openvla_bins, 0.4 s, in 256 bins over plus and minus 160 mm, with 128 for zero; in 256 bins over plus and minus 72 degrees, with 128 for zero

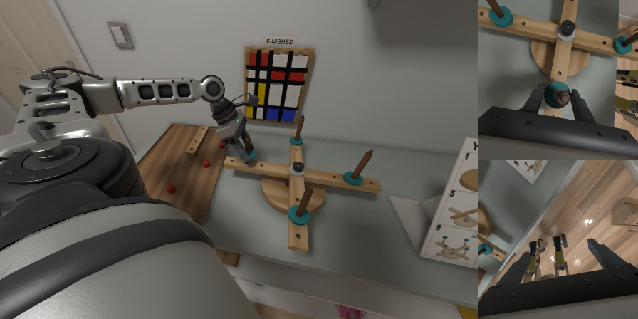R 361 157 127, 0 75 66, 65 50 -57, 110. L 28 -24 526, 48 74 47, -26 64 -72, 49. Base. Head 49 41. Camera 470, 0 -75 -66

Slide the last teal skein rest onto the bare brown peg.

128 128 128 128 128 128 255 128 141 139 128 128 128 90 128 128 128 128 128
